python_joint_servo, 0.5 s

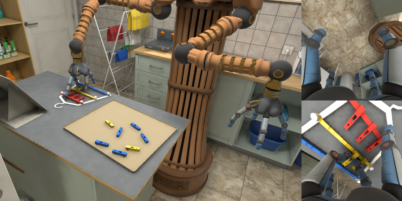R joints 98 98 -128 108 86 -52 113, 381 -678 39, 0 0 -100, -23 -97 0, 8, tips 0 -14 178, 124 0 174, 0 14 178, -116 0 176. L joints -41 71 92 116 -72 -97 16, 580 377 150, 0 0 -100, 0 -100 0, 195, tips 0 110 179, 110 0 179, 0 -110 179, -110 0 179. Torso joints 458. Base. Camera 1440 141 704, -83 -25 -50, -32 94 6
right.servo_j([1.707, 1.710, -2.228, 1.891, 1.498, -0.900, 1.969])
right.gripper.move(0.008)
right.move_thumb(0.000, -0.014, 0.178)
right.move_index(0.124, 0.000, 0.174)
right.move_middle(0.000, 0.014, 0.178)
right.move_ring(-0.116, 0.000, 0.176)
left.servo_j([-0.716, 1.242, 1.605, 2.023, -1.258, -1.685, 0.276])
left.gripper.move(0.195)
left.move_thumb(0.000, 0.110, 0.179)
left.move_index(0.110, 0.000, 0.179)
left.move_middle(0.000, -0.110, 0.179)
left.move_ring(-0.110, 0.000, 0.179)
torso.move(0.458)
base.move(0.000, 0.000, 0.000)

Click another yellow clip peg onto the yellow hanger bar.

right.servo_j([1.703, 1.701, -2.234, 1.887, 1.487, -0.898, 1.966])
right.gripper.move(0.000)
right.move_thumb(0.000, 0.001, 0.169)
right.move_index(0.129, 0.000, 0.170)
right.move_middle(0.000, -0.008, 0.164)
